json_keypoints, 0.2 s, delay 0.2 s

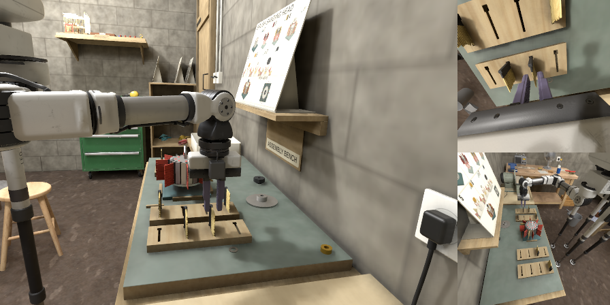R 700 -185 110, 0 0 -100, 100 6 0, 17. Base. Camera 632 -762 377, 17 96 -24, 99 -16 3
{"arm": {"points": [700.3, -185.1, 230.2, 681.5, -186.3, 110.2, 718.4, -184.1, 110.1]}, "base": [0.0, 0.0, 0.000]}

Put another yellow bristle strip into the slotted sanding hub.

{"arm": {"points": [700.3, -185.2, 207.4, 690.0, -186.0, 87.5, 709.9, -184.7, 87.4]}, "base": [-0.1, 0.0, 0.000]}
